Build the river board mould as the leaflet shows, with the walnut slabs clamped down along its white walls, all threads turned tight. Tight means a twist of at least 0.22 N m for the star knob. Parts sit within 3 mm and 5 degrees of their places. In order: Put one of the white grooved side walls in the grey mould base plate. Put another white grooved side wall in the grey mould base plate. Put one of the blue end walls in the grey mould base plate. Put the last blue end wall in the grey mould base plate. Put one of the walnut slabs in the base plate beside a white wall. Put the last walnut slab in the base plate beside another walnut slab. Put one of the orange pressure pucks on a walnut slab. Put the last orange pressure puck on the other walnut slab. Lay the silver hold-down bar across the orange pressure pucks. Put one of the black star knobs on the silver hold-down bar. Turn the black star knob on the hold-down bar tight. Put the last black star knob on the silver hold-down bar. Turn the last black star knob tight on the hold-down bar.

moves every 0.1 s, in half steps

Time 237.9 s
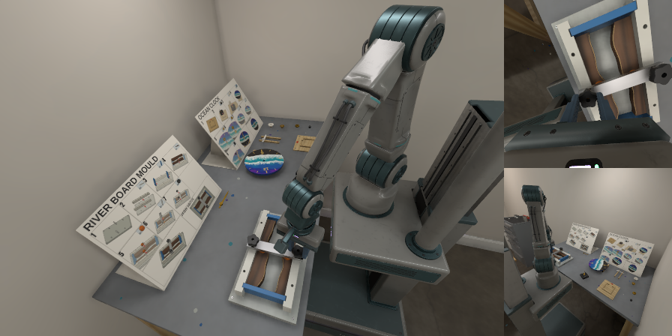C542 R521657331500600500416500555033e568531364

hold
R502494499499500498512
R502494499499496498500
R501496502500478500500
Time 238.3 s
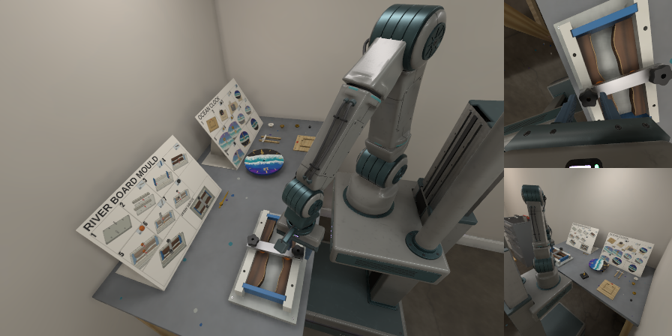C542 R521656330501600500415501553045e569531365

R500500503500454500500
R501502502500424500500
R500500500500400500500
R500500500500388500500
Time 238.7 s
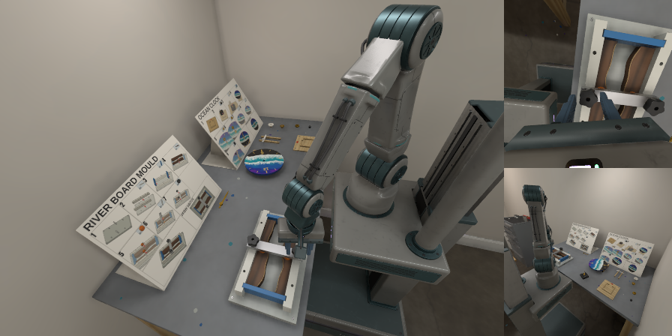C542 R521656330501600500400501498045e568531366

R500500500500384500500
R501500502500384500500
R501500502498386501500
R500500500498386501500
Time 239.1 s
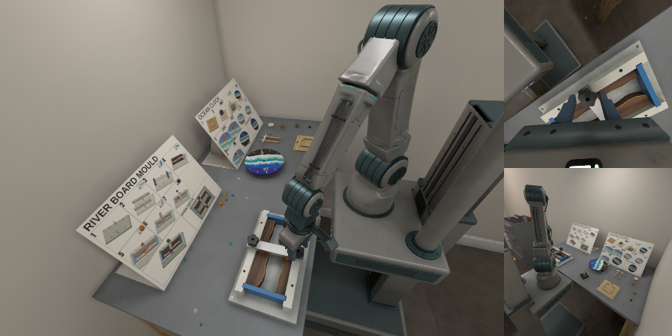C542 R522656331501600499433500426045e567531367

R500500500500386500500
R500500500501386502500
R500500500500386500500
R501500502500384500500
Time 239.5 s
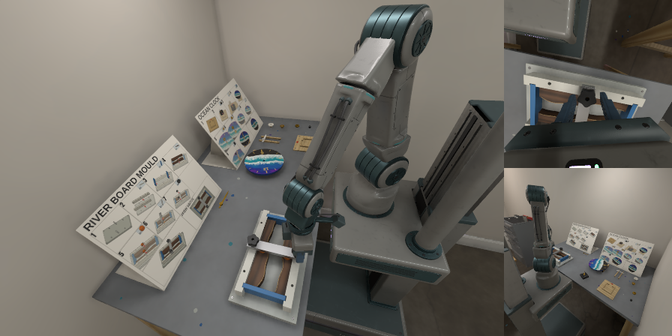C542 R522656330501600500508500400045e566531369

R498500501500384500500
R500500500500386500500
R500498500500386500500
R500500500500386500500
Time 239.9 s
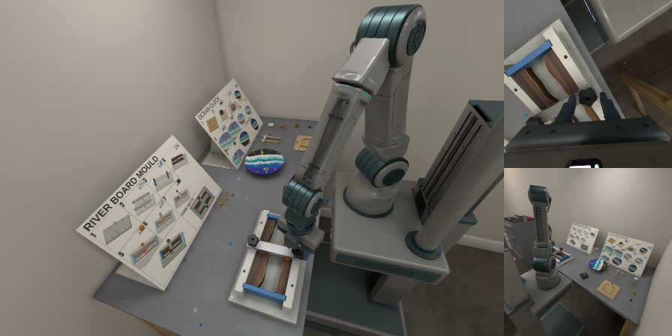C542 R521656330501600500578499438045e564531370

R498500501498386501500
R498500501498386501500
R501500502500386500500
R501500502501386502500
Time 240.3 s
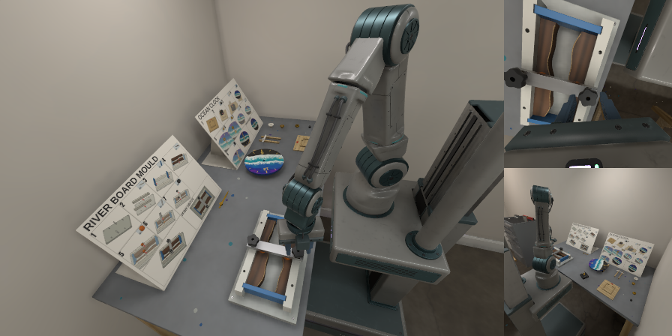C542 R522656331501600500599499514045e563532373

R500500500501386502500
R500500500500384500500
R500500500500384500500
R498500501500386500500
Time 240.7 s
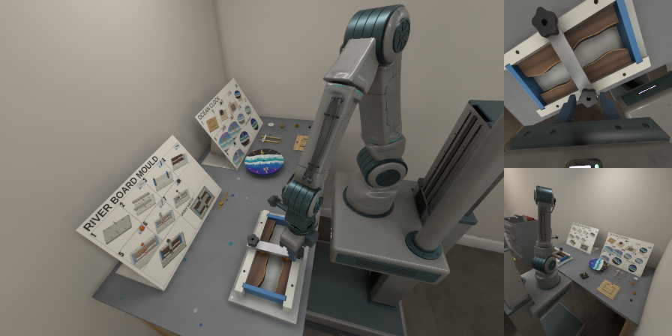C542 R521656330501600500558500582045e560532375

R501500502500386500500
R500500500500386500500
R500500500500390500500
R500500500500408500500
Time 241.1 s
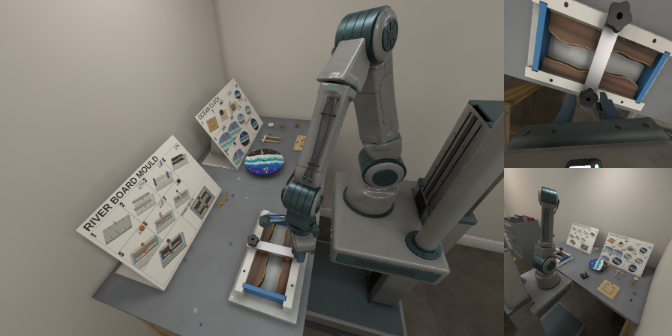C542 R521656330501600500483500598045e557533379

R500500500500432500500
R500500500500464500500
hold
hold
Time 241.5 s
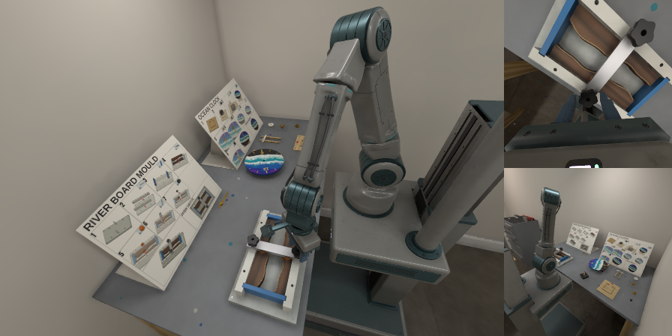C542 R521656330501600500461500592045e555534381

R501500502500500500480
hold
hold
hold
R500500500500504500500
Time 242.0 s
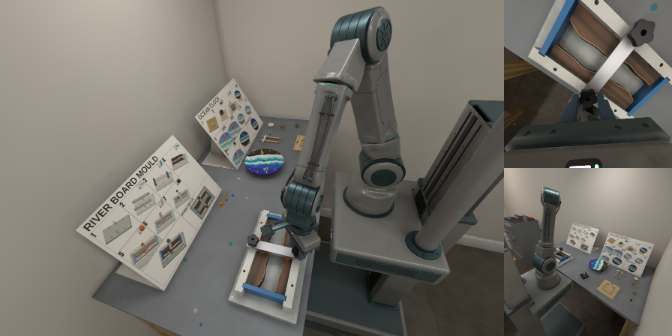C542 R521656330501600500461500592033e555534381

R500500500500522500500
R500500500500548500500
R500500500500578500500
R500500500500600500500
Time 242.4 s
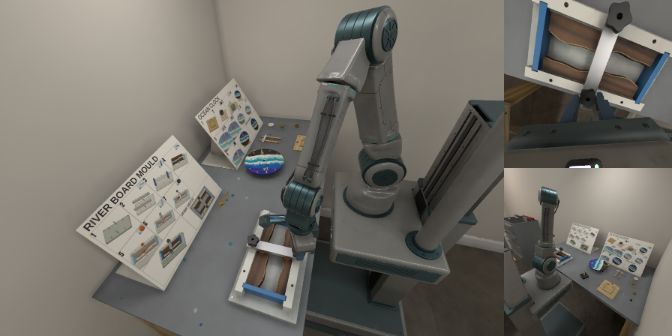C542 R521656331501600500500500600033e557533379

R500500500500612500500
R502500499500614500500
R502498499498614501500
R502498499500614500500
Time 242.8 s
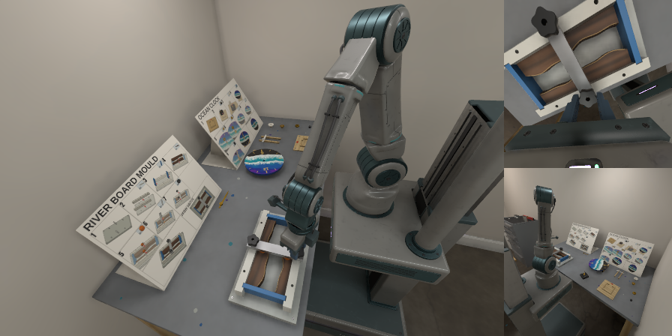C542 R522656331500600500572500569032e561532375

R499498498500616500500
R499498498500616500490
R499498498500614500500
R499498498500614500500
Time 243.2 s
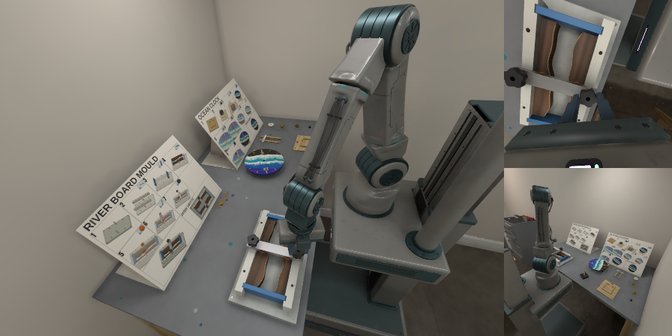C542 R522656331500600500600500495032e563532372

R499498498499614498500
R499498498499616498500
R499498498499616498500
R499498498499616498500
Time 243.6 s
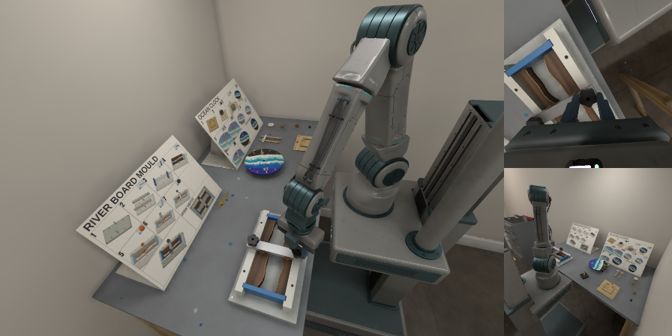C542 R522656331500600500564500423032e564531370

R499498498499614498500
R499498498499614498500
R499498498499614498500
R499498498499616498500
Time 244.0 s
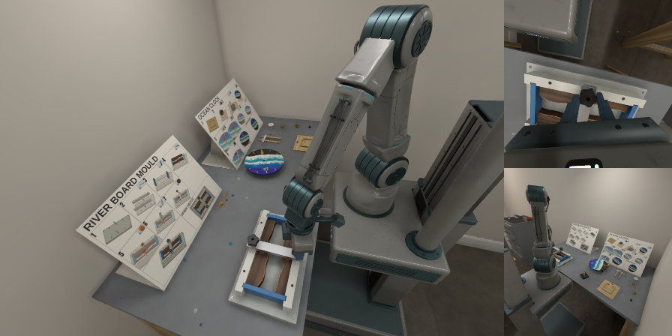C542 R522656331501600500489500401032e566531368

R499498498500616500500
R499498498500614500500
R499498498500614500500
R499498498500616500500
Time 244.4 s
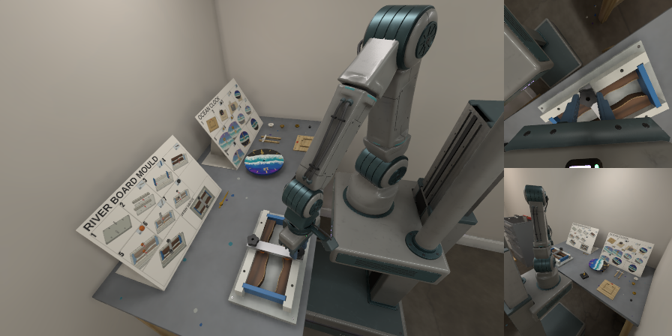C542 R522656331501600500420501440032e567531367

R500498497500616500500
R500496497500614500500
R500496497500614500500
R500496497500612500500
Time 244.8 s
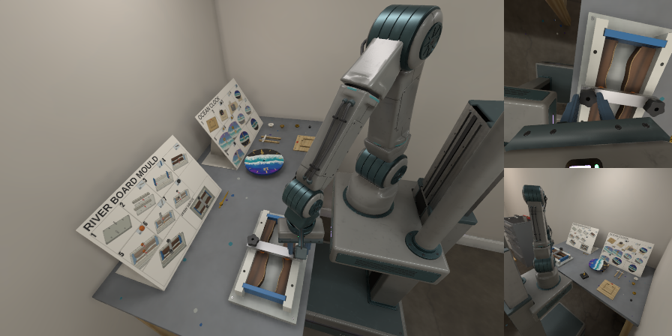C542 R521656331501600500401501517032e568531365

R499496498500592500500
R500496497500568500500
R500496497500538500500
hold
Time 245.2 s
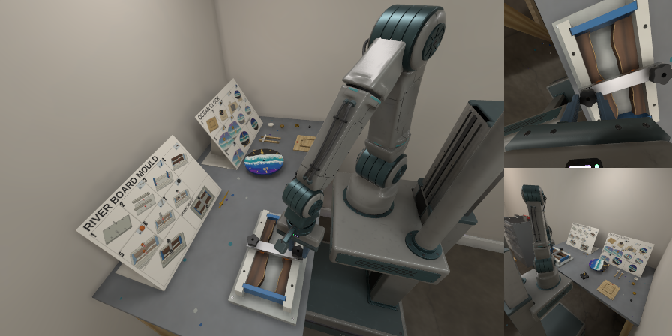C542 R521656331500600500416500554032e569531364

hold
hold
R500498497499500498513
R500498497499496498500
R500498500500476500500
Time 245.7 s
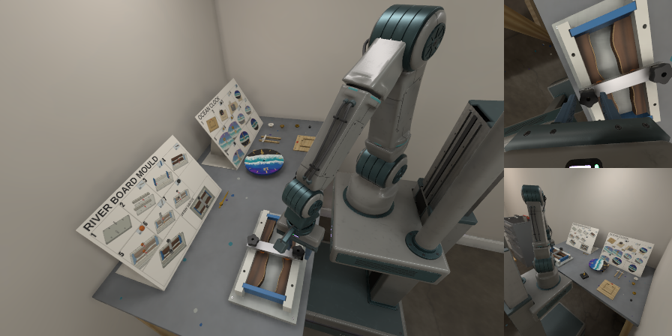C542 R521656330501600500417501555045e569531364

R501500502500452500500
R501502502500422500500
R500502500500398500500
R498500501500388500500
